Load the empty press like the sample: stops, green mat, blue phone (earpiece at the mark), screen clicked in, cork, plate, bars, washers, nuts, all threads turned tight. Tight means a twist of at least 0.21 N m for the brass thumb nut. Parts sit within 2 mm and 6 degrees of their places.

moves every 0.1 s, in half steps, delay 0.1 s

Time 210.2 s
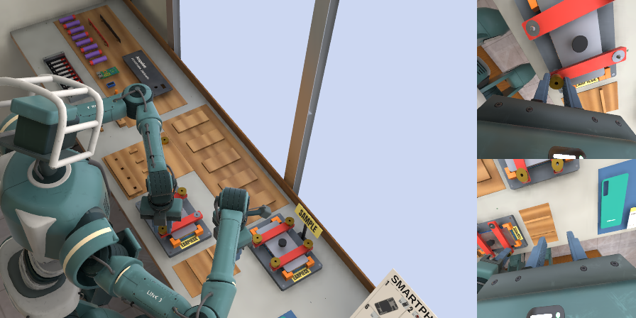C550 R515847461500600500555500416040e501806389 L468878497499600500600501496026e448820569

hold
L500500500500550500500
L500500500500598500500
L500500500500614500500
L500500500500616500500
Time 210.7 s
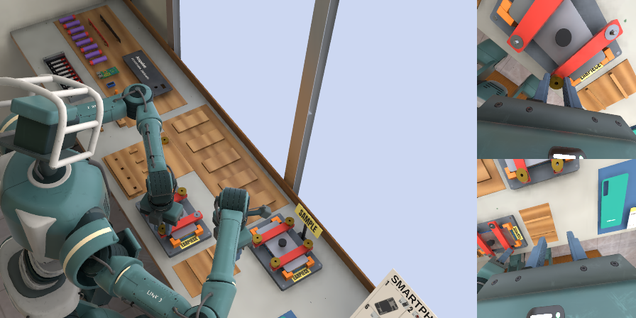C550 R515847461500600500555500416040e501806389 L468878497499600500587501450025e448821569

L500500500500616500500e501492498
L500500500500616500500
L498500499500616500500
L498500499500616500500
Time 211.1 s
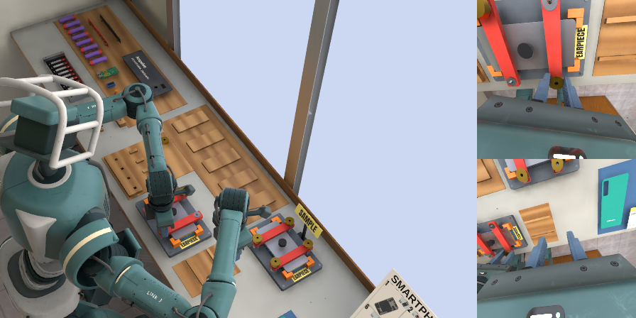C550 R515847461500600500555500416040e501806389 L469878496500600500517500401025e448820568

L498500499500618500500
L498500499500618500500e500498500
L497500501500616500500
L499500502500616500500
